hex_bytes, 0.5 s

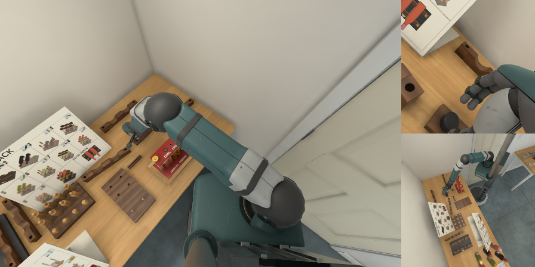R -356 868 418, 0 100 0, -81 0 59, 40, tips 15 19 124, 24 74 125, 7 75 126. Base. Head 4 64. Camera 929, 0 90 44, 100 0 0

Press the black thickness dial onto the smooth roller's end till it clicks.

80280893880080080095B800800800800800800800800800800800800800800
